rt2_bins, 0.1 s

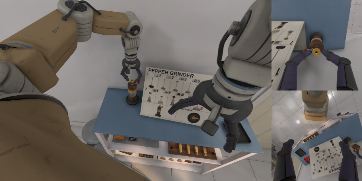R 283 30 406, 0 0 -100, 0 100 0, 126, tips 0 -74 146, 0 74 147. L 455 417 196, 0 0 -100, -53 85 0, 30, tips 0 23 146, 0 -23 147. Base. Head 41 49. Camera 75 54 710, 49 43 -76, 66 -75 0

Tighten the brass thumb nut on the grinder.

0 128 128 128 128 128 128 0 128 128 128 128 128 128 128 128 128 128 128 170 194 128 128 128 128 128 128 128 128 128 128 128
